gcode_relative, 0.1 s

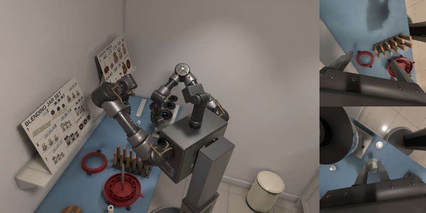R 416 -99 168, -3 -16 -99, -98 19 0, 28. L 481 161 341, -1 0 -100, -100 5 1, 110. Base. Camera -522 870 1364, 56 -57 -60, -65 -75 10

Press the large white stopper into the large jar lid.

T1 G91 G1 X5.6 Y-10.9 Z24.1 A0.0 B0.0 C0.0 S0.0
